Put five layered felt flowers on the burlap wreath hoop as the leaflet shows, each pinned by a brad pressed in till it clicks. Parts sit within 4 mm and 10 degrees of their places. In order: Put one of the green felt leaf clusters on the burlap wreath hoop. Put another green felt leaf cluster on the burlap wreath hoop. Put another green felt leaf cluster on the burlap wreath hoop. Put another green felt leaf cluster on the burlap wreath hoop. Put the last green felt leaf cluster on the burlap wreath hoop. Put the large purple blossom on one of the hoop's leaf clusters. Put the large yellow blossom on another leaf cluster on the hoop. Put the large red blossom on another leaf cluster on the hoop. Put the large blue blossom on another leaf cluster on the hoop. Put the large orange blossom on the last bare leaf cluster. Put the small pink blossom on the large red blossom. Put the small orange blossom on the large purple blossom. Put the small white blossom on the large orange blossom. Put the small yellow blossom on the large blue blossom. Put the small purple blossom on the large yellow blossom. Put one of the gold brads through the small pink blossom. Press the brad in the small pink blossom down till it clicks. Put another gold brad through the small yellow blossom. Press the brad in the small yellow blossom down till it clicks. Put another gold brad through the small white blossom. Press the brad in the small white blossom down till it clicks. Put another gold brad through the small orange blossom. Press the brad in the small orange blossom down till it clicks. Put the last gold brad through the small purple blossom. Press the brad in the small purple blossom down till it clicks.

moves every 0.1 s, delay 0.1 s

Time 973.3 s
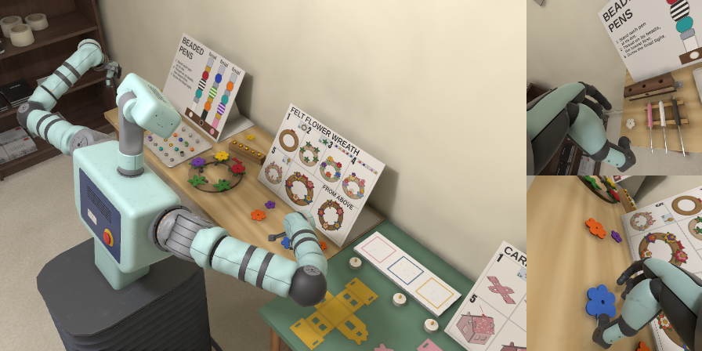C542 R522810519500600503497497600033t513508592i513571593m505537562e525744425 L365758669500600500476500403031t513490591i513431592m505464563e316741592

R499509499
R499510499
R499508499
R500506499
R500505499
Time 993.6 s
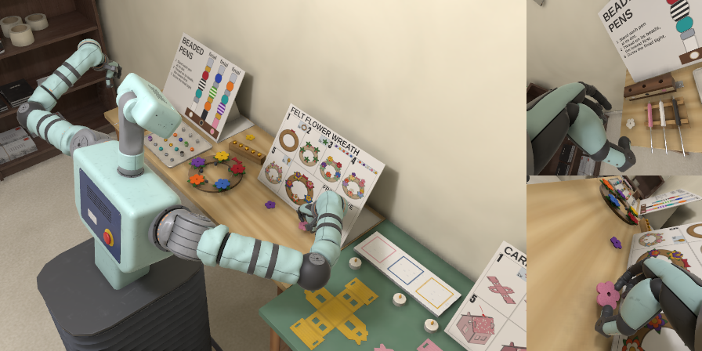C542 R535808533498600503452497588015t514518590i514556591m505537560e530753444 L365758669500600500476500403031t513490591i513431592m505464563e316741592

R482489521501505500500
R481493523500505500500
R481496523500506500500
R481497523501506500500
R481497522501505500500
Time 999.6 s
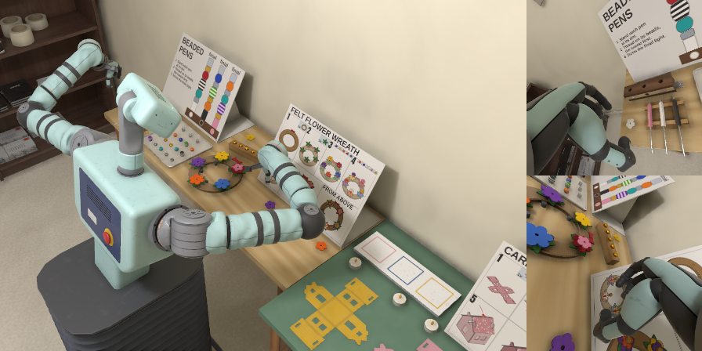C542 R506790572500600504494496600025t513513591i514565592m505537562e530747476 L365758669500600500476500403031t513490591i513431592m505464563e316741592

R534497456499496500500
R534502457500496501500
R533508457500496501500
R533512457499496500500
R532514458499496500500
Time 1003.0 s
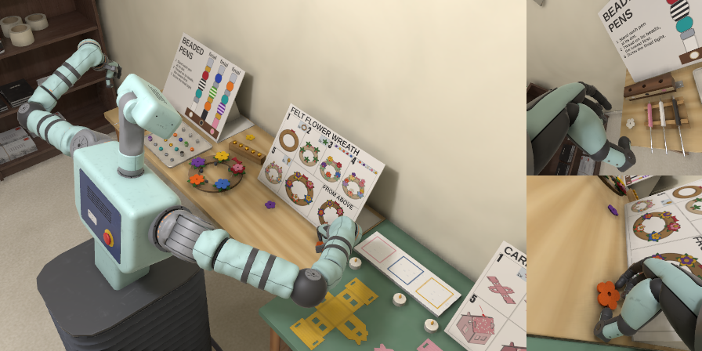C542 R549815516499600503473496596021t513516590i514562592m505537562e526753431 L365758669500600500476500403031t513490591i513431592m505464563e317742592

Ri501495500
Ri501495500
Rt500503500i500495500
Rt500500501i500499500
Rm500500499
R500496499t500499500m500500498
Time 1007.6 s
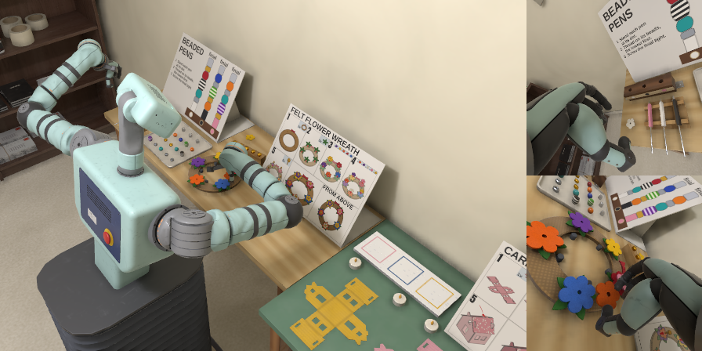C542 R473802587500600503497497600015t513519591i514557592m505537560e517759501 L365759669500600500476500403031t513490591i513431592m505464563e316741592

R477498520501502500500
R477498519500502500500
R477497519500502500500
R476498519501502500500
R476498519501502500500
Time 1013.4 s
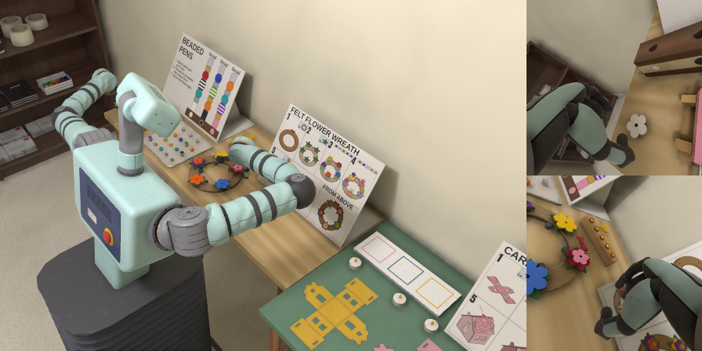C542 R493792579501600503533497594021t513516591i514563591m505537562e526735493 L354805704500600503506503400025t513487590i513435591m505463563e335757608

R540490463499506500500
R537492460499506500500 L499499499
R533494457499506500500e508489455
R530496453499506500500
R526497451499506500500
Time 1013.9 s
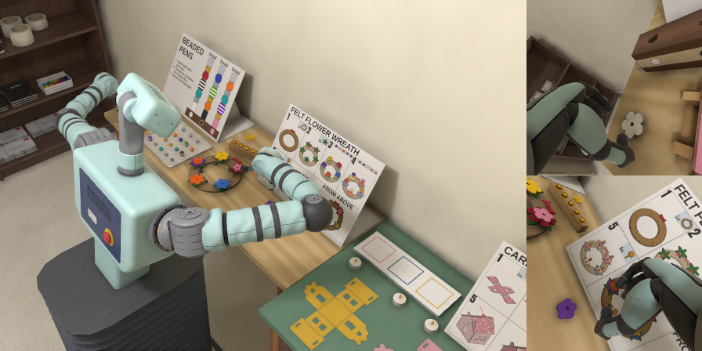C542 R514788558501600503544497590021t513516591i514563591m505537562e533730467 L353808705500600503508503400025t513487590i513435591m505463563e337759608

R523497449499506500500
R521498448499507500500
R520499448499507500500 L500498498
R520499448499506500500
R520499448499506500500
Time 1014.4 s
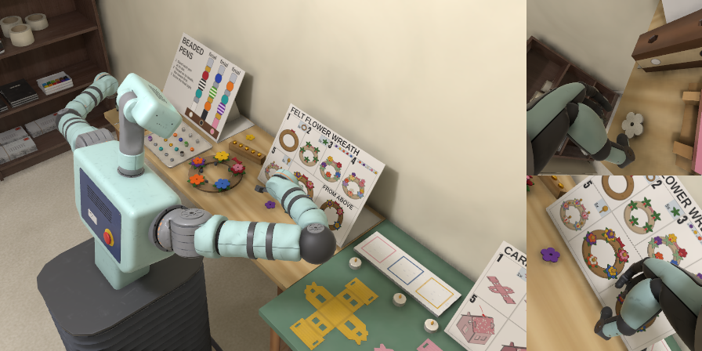C542 R526787530501600502555498584021t513516591i514563591m505537562e529726438 L354808705500600503508503400025t513487590i513435591m505463563e337759608

R521499448499506501500
R521499448499506501500
R520498449499506500500
R519498451499506500500
R518499454499506500500
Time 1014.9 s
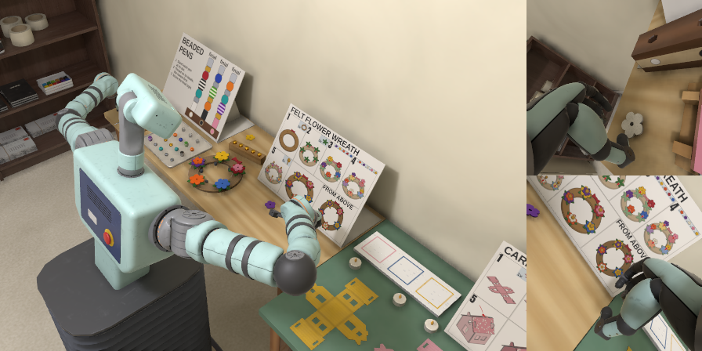C542 R537787502501600501564499577021t513516591i514563591m505537562e515718413 L354808705500600503508503400025t513487590i513435591m505463563e337759608

R515499460499506500500
R512499467499505500500
R508499478500503500500
R504499490
R501499497
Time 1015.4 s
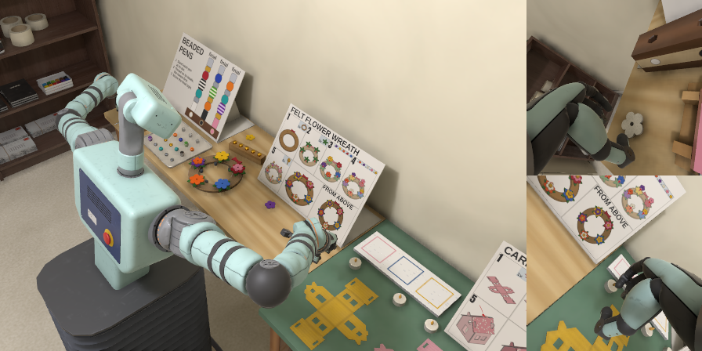C542 R544787482501600501571499571021t513516591i514563591m505537562e502712403 L354808705500600503508503400025t513487590i513435591m505463563e337759608

hold
hold
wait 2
R499500499
hold
hold
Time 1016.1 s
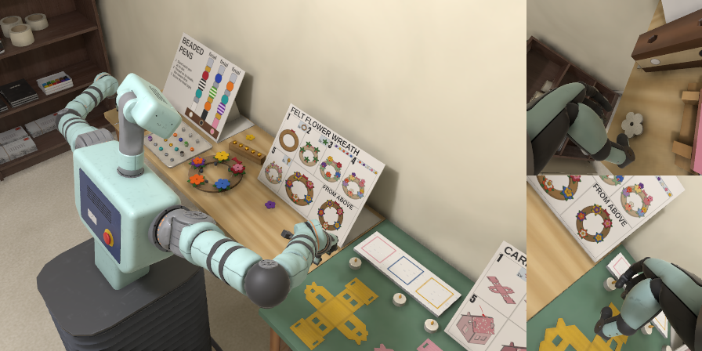C542 R544787482501600501571499571021t513516591i514563591m505537562e502711403 L354808705500600503508503400025t513487590i513435591m505463563e337759608

hold
L500504499
L500509499500499500500
L499509500
L499506499
L500505499
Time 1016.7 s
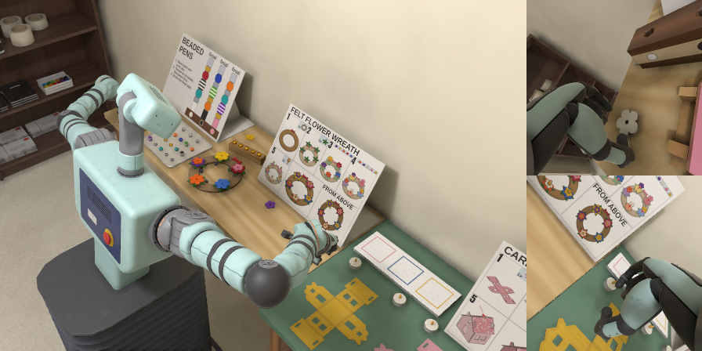C542 R544787482501600500571499571021t513516591i514563591m505537562e502711403 L354812705500600503509503400025t513487590i513435591m505463563e338761609

L500506499
L500505499
L499504499
hold
hold
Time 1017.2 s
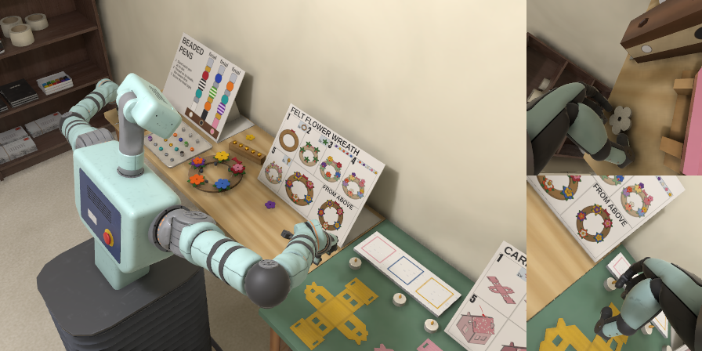C542 R544787482501600501571499571021t513516591i514563591m505537562e502711403 L354815705500600503509503400025t513487590i513435591m505463563e339763609

hold
Lt500498500i500502500
Lt501496500i501505500
hold
Lt501496500i501505500
Li500505501
hold
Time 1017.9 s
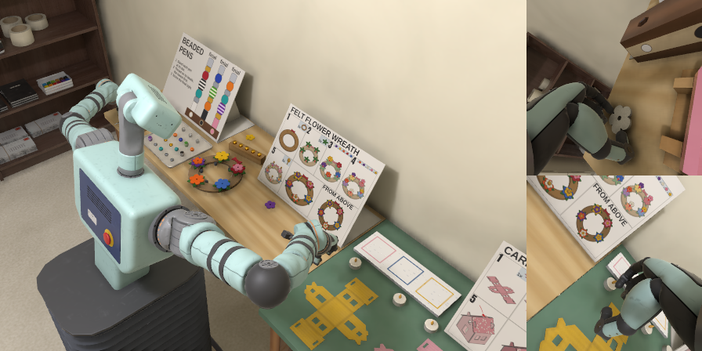C542 R544787482501600501571499571021t513516591i514563591m505537562e502712403 L353815705500600503509503400019t514483590i514440591m505463563e339763609

Lt500498500i500505500
Lt500501501i500501500
Lt499500500i500501499m500500498
L500495498
L500491498t500499500i500502500m500500498
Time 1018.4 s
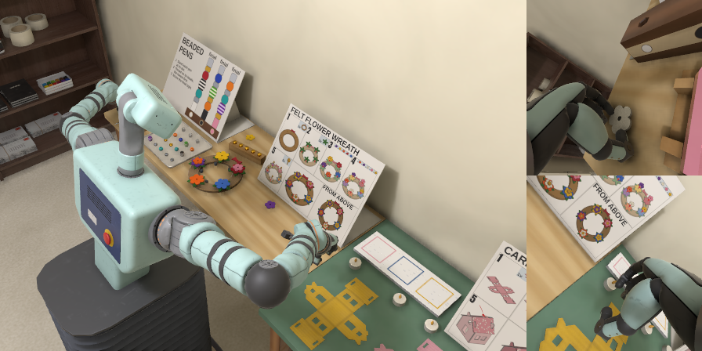C542 R544787482501600501571499571021t513516591i514563591m505537562e502712403 L354815705500600503509503400016t514482590i514443592m505463562e339763609

L499492499m500500498
hold
L500497499
hold
L500496499
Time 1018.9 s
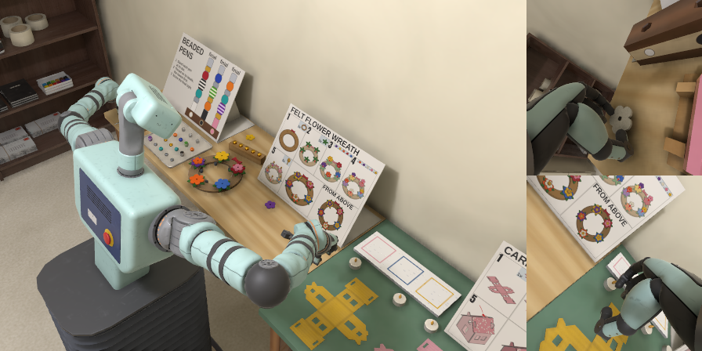C542 R544787482501600500571499571021t513516591i514563591m505537562e502711403 L354813705500600503509503400016t514482590i514443592m505463559e338761609

L501490498501503500500
L503483495501506500500
L508479489500509500500
L513479482500512500500
L516484478500513499500
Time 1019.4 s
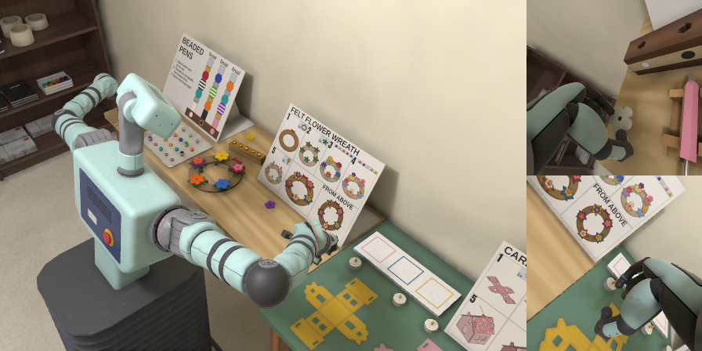C542 R544787482501600500571499571021t513516591i514563591m505537562e502711403 L356806702500600504498504400016t514482590i514443592m505463559e335758607

L518489476499512499500
L520493475499512500500
L520496475499513500500
L520498474499513499500
L520498474500513499500
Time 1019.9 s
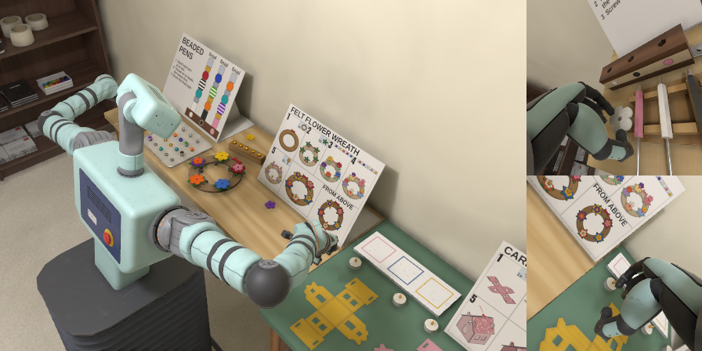C542 R544787482501600500571499571021t513516591i514563591m505537562e502712403 L367803689500600504475504403016t514482590i514443592m505463559e326755600

L520498474500513499500
L520498474499512499500
L520498475499512499500
L520499475499513500500
L520499475500513500500
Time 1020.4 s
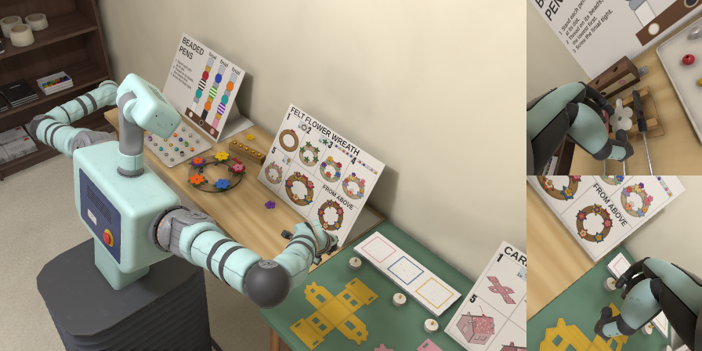C542 R544787482501600500571499571021t513516591i514563591m505537562e502712403 L378802675502600504453504412016t514482590i514443592m505463559e321756595

L519498475500513499500
L519498474499513499500
L520498474499513500500
L520498475499513500500
L520499475499512499500
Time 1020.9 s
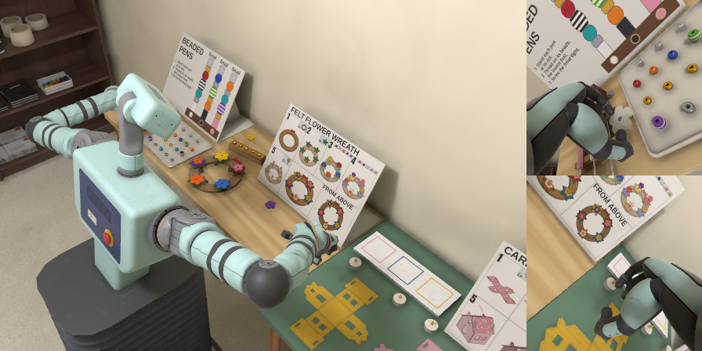C542 R544787482501600500571499571021t513516591i514563591m505537562e502712403 L389802661502600503433504426016t514482590i514443592m505463559e319756592

L520499475500512499500
L519498475500513500500
L519498475499513500500
L520498475499512499500
L520498475500512499500e503502503
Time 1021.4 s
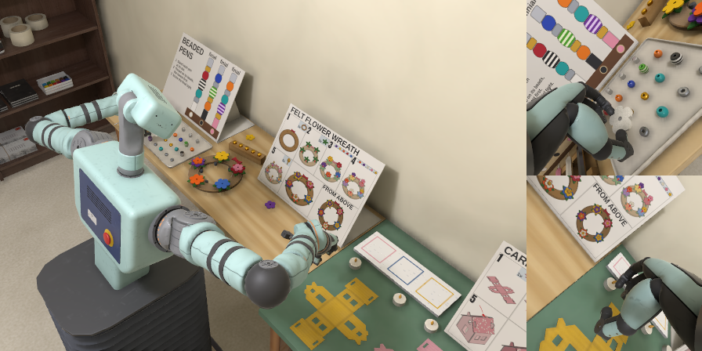C542 R544787482501600500571499571021t513516591i514563591m505537562e502712403 L400802647503600502417504444016t514482590i514443592m505463559e319755592

L519498475500513500500e504503504
L519499475499513500500
L520498475499513499500
L520498475500512499500
L519498475500512500500
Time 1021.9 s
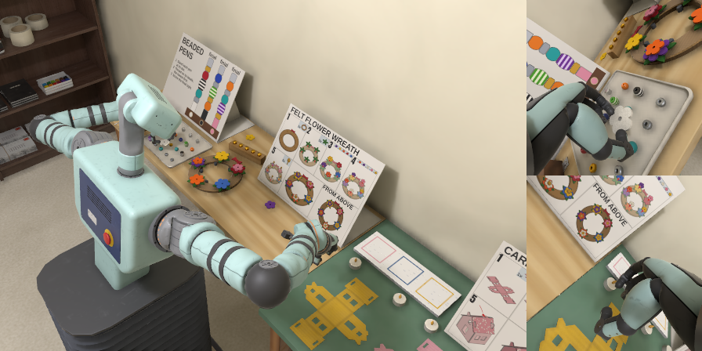C542 R545787482501600500571499571021t513516591i514563591m505537562e502712403 L411802633504600501406504466016t514482590i514443592m505463559e321756595

L519498475499513500500
L519498475499513499500
L519498475500512499500
L520498475500512500500e512503512
L520498476500513500500e514504513
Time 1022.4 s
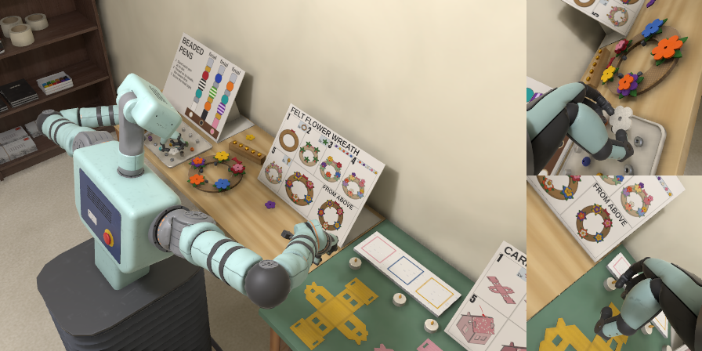C542 R545787482501600500571499571021t513516591i514563591m505537562e502712403 L422802619504600501401504489016t514482590i514443592m505463559e325755600

L519498476500513500500
L519498475499512499500
L519498475499512499500
L519498475499513500500
L520498475500513500500
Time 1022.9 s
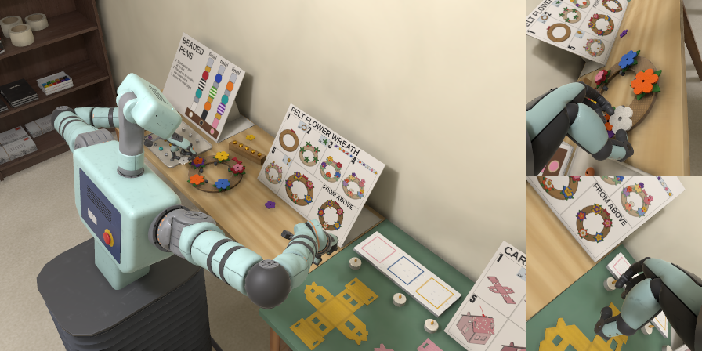C542 R545787482501600500571499571021t513516591i514563591m505537562e502711403 L433801606503600500401503513016t514482590i514443592m505463559e334756607

L520498475500512499500
L519498476499512499500e524517509
R499498500 L516498479499511500500e523516508
L512498484500508500500
L506498491500504499500
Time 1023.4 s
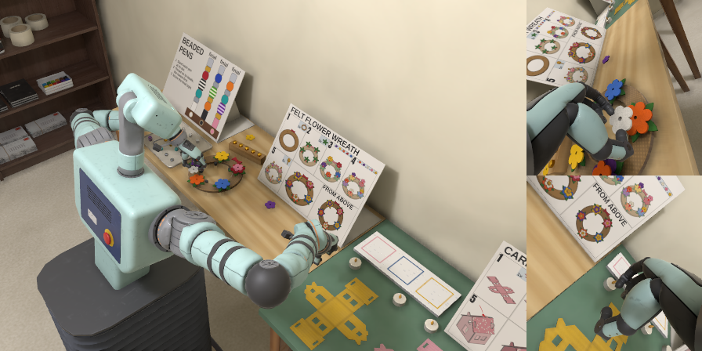C542 R545787482501600500571499571021t513516591i514563591m505537562e502711403 L443801593503600499406503534016t514482590i514443592m505463559e347762613

hold
hold
hold
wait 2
L499499500
L499500500
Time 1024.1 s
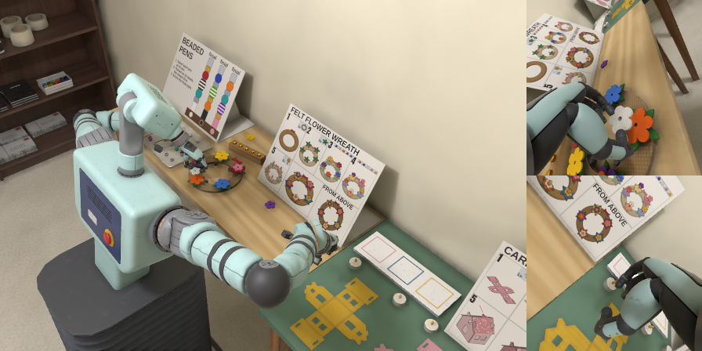C542 R545787482501600501571499571021t513516591i514563591m505537562e502711403 L444801592504600499407504536016t514482590i514443592m505463559e349764614

hold
L499499500
hold
hold
L500504499
L501510498
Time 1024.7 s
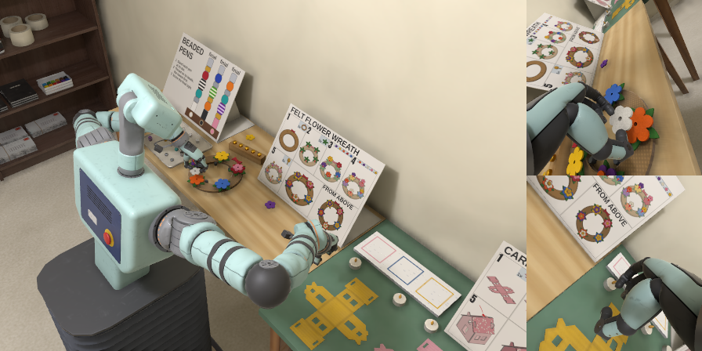C542 R545787482501600501571499571021t513516591i514563591m505537562e502711403 L444801592504600499407504536016t514482590i514443592m505463559e349764614

L501513499
L500512499500499501500
L499509499
L499506499
L499503500
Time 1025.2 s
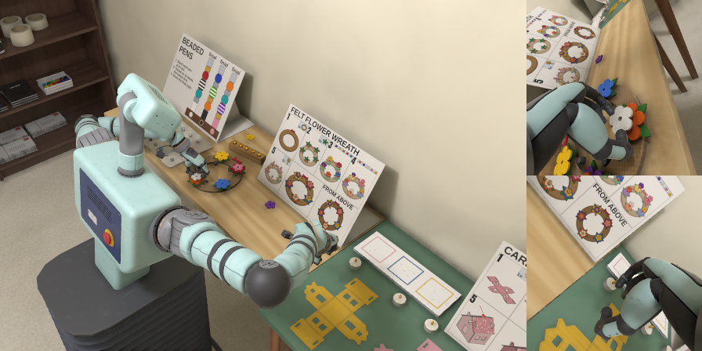C542 R545787482501600501571499571021t513516591i514563591m505537562e502711403 L444808592503600498407503536016t514482590i514443592m505463559e350768612

hold
hold
hold
Li500501500
Lt500501500i500499500
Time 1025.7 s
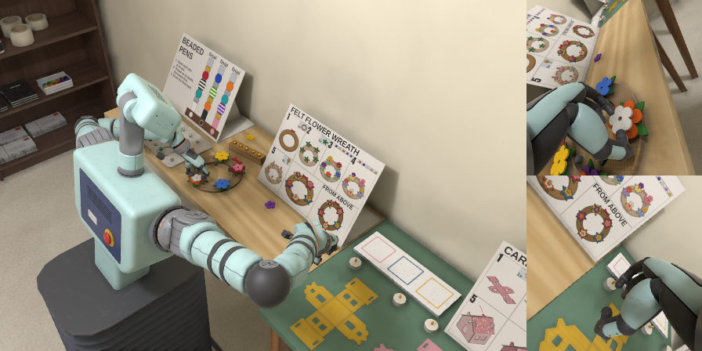C542 R545787482501600501571499571021t513516591i514563591m505537562e502711403 L444809592503600499407503536016t514482590i514443592m505463559e350769612

Lt500502500i500498500
Lt500503500i500498500
Lt500503500i500497500
Li499495500m500500501
Lt500499500m500500502
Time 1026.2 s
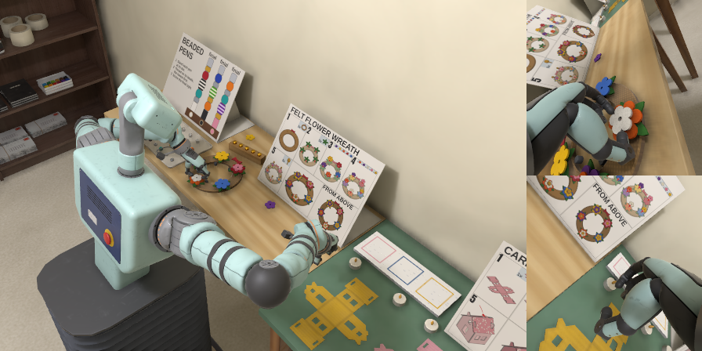C542 R545787482501600501571499571021t513516591i514563591m505537562e502711403 L444809592503600499407503536020t514485590i514440592m505463559e350769612

L499498499t500499500i500498499
L499494499m500500502
L500489500t500502500i500498499
L502486500500496500500
L504485501500492500500
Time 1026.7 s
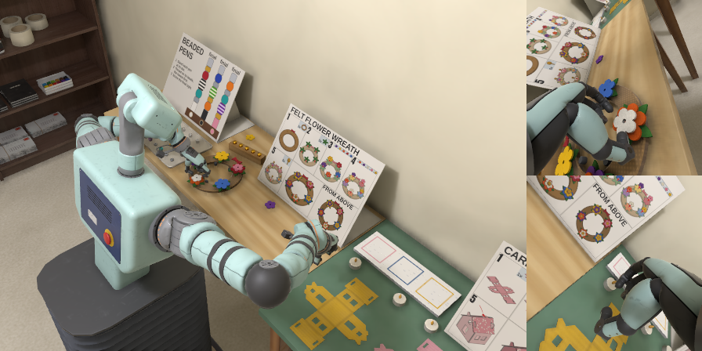C542 R545787482501600501571499571021t513516591i514563591m505537562e502711403 L445806592503600499406503535023t514485590i514436591m505464562e350767613

L511483504500488499500
L518481505500484499500
L525482507500482500500e528506509
L530483509500482500500e536508509
L533484509500482500500
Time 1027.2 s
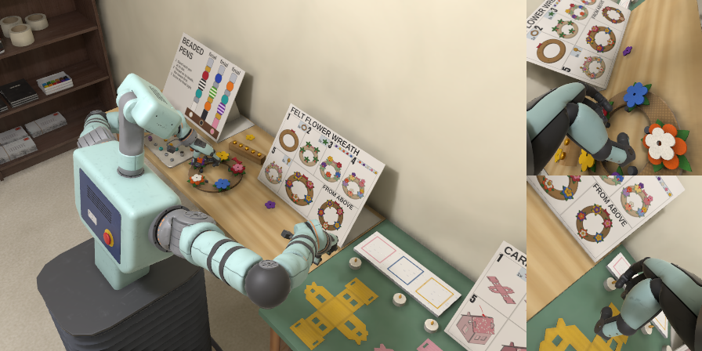C542 R545787482501600500571499571021t513516591i514563591m505537562e502711403 L454797595503600499400503508024t514486591i513435591m505463562e358767616

L534486510501482499500
L533487512501482499500
L532488514500482500500
L530491518500482500500
L528494523501482499500
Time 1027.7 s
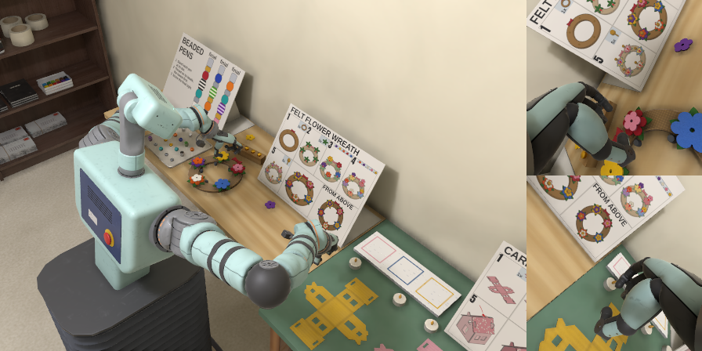C542 R545787482501600500571499571021t513516591i514563591m505537562e502712403 L473791602502600500404502473024t514486591i513435591m505463562e380767620

L523497528501482499500
L518499531501482499500
L512502534501482499500
L507505536501482500500
L504507537500482500500
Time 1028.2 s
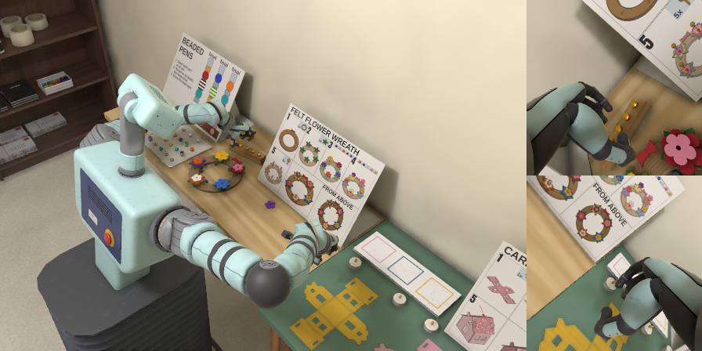C542 R545787482501600501571499571021t513516591i514563591m505537562e501711403 L485791618503600502419503442024t514486591i513435591m505463562e393766619

L502508538500482500500
L501508538501482500500
L500509537501482500500
L500510537501482500500
L500511536501482499500
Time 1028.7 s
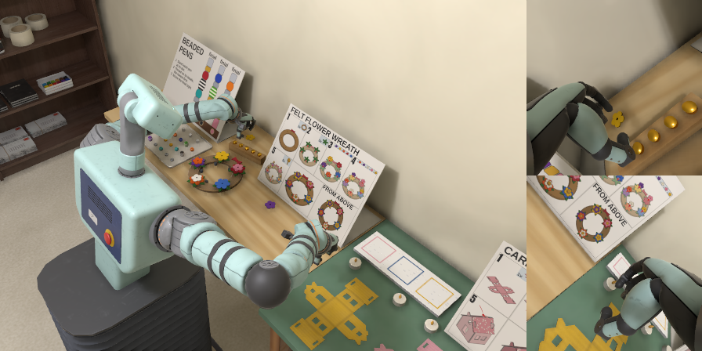C542 R545787482501600501571499571021t513516591i514563591m505537562e501711403 L487796639501600502443503418024t514486591i513435591m505463562e398766618

L500514534501482499500
L500518531501482500500
L500520524501482500500
L499520517501483500500
L499517509501485500500
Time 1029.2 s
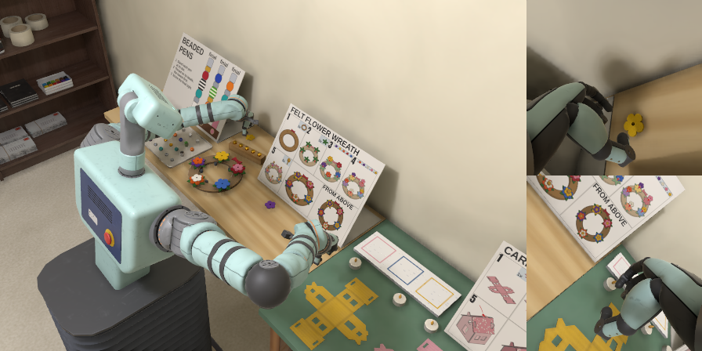C542 R545787482501600501571499571021t513516591i514563591m505537562e501711403 L488805655501600503474503403024t514486591i513435591m505463562e407767615

L498513503501488500500
L498507500
L498502500500498500500
hold
hold
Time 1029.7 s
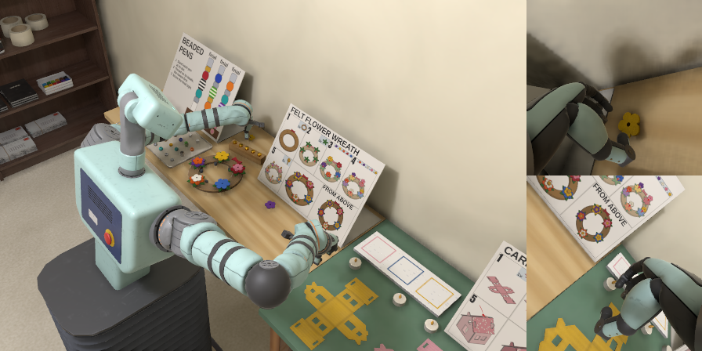C542 R545787482501600501571499571021t513516591i514563591m505537562e501711403 L488810657500600504489504401024t514486591i513435591m505463562e412769612

L497505499
L496510499
L497510500
L498508500
L499506500
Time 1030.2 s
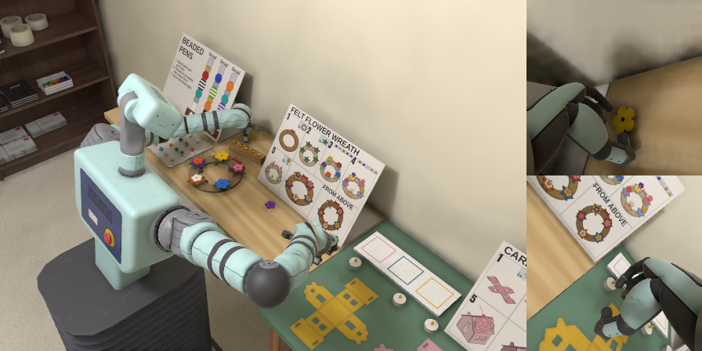C542 R545787482501600501571499571021t513516591i514563591m505537562e501711403 L488814657500600504488504401024t514486591i513435591m505463562e412770612

L499504500
hold
hold
Lt500501501
Lt500498501i500502501
Lt500496500i500505500
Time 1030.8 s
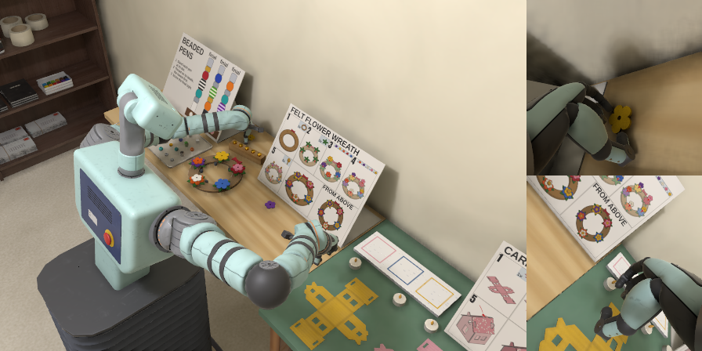C542 R545787482501600501571499571021t513516591i514563591m505537562e502711403 L488815657500600504488504401024t513486590i513435591m505463562e412771611

hold
Li501505500
L498501500i501505501
Lt501498501i501505500
Lt501497501i500505500
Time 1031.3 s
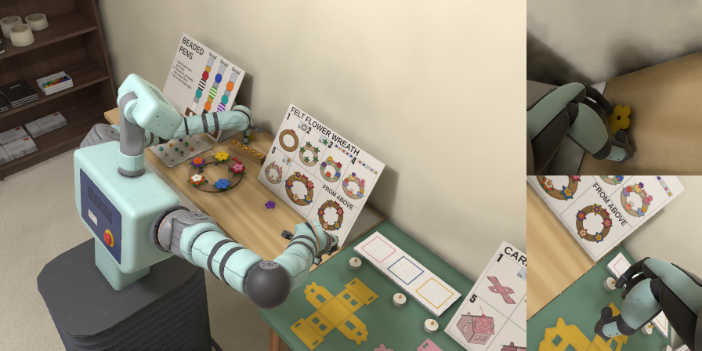C542 R545787482501600501571499571021t513516591i514563591m505537562e502712403 L488815657500600504488504401017t513482590i514442591m505463562e412771611

Lt501500501i499500500
Li500500499m500500499
L498496501m500500498
L498491500500501500500t500499500i500502500
L499485499500504500500m500500498
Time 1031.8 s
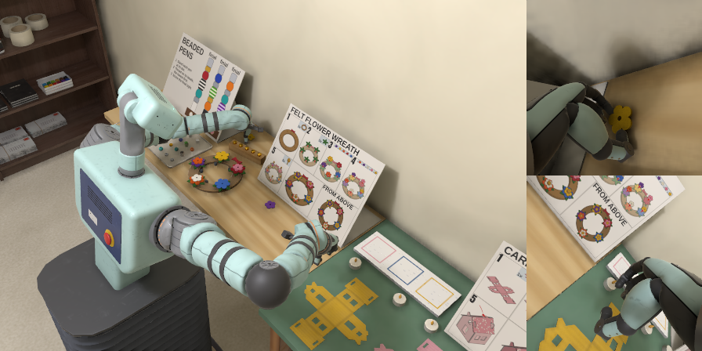C542 R545787482500600501571499571021t513516591i514563591m505537562e502712403 L488815657500600504488504401017t514482591i514443591m505463561e412771611

L498481497500507500500
L496478493500512500500
L495477488500516500500
L494480482500518500500
L493484478499518500500
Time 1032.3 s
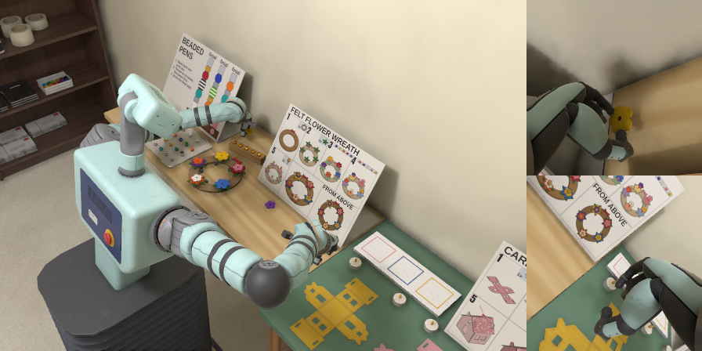C542 R545787482501600501571499571021t513516591i514563591m505537562e501711403 L487804653501600504467504406016t514482590i514443592m505463559e406769615

L491489476499518500500
L491492474499519500500
L491494473499519500500e480498504
L491497473499518500500e481497503
L491499472499518500500
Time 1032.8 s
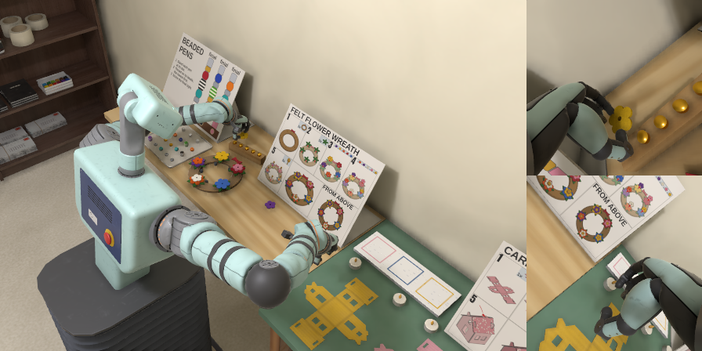C542 R545787482501600501571499571021t513516591i514563591m505537562e501711403 L482800639502600503437504423016t514482590i514443592m505463559e393769618

L492499473499518500500
L492499473499518500500
L492499473499518500500
L491499472499518500500
L491499473499518500500
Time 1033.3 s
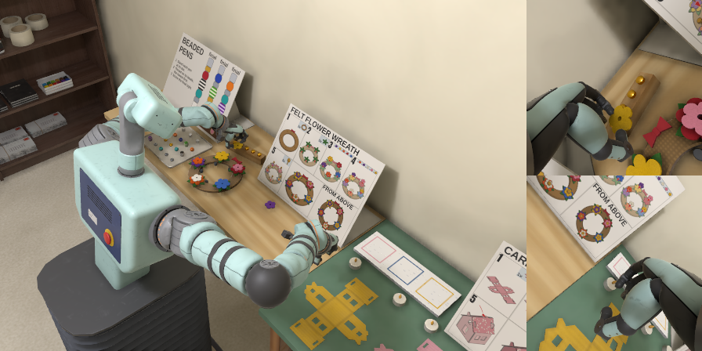C542 R545787482500600501571499571021t513516591i514563591m505537562e502711403 L478800624503600502414504448016t514482590i514443592m505463559e384769619

L492499473500519500500
L492499473500519500500
L491499473499518500500
L491499473499518501500
L492499473499518500500
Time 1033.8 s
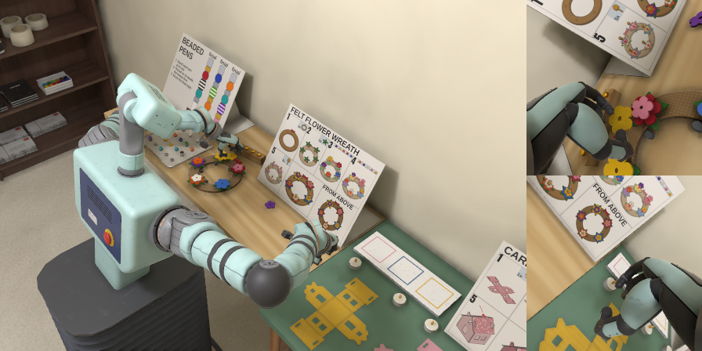C542 R545787482501600501571499571021t513516591i514563591m505537562e502711403 L473800609504600501402504481016t514482590i514443592m505463559e377768619

L492499473499518500500
L491499473499519500500
L492500473499519500500
L492500473499518500500
L492500473499517500500
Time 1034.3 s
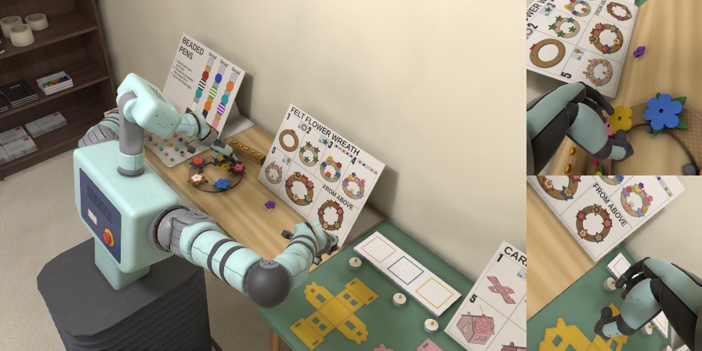C542 R545787482501600501571499571021t513516591i514563591m505537562e502711403 L469800594504600500401504516016t514482590i514443592m505463559e375768619

L493502478500515501500
L495503483500512501500
L497501491499507500500
L498499497
hold
